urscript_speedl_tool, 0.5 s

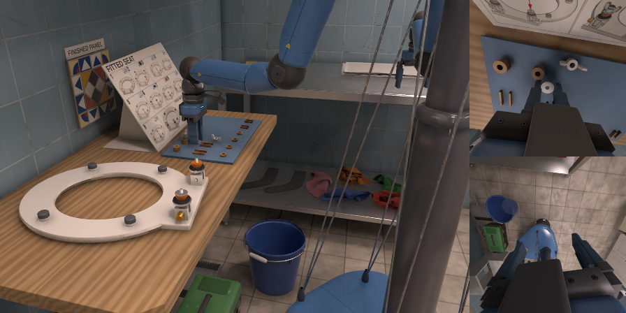R 657 398 1471, 0 100 0, 100 0 -1, 94. L -132 488 1191, 0 100 0, 29 0 96, 27. Base. Camera 509, -1 42 91, 100 2 0

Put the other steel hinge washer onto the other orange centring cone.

speedl(in_tool([0.000, 0.000, 0.000, 0.00, 0.00, 0.00]), a=5) # right
rq_move(0) # right
speedl(in_tool([-0.035, -0.087, -0.081, 0.00, 0.00, 0.00]), a=5) # left
rq_move(255) # left
set_base([0.000, 0.000, 0.000])
